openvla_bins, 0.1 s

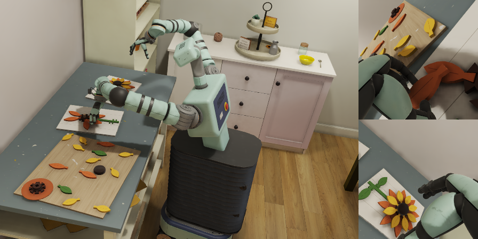R -220 -354 2052, -10 83 56, -94 -26 23, 81, tips 13 -10 103, 18 89 104, 3 90 105. L -442 17 1947, -10 83 54, 19 -52 83, 17, tips 13 -18 91, 14 -59 92, 5 -37 57. Base. Camera 1173, 10 -82 -56

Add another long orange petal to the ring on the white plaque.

128 128 128 128 128 128 255 128 128 128 128 128 128 128 128 128 128 126 133 126 138 134 45 128 128 128 128 128 128 128 128 128 128 128 128
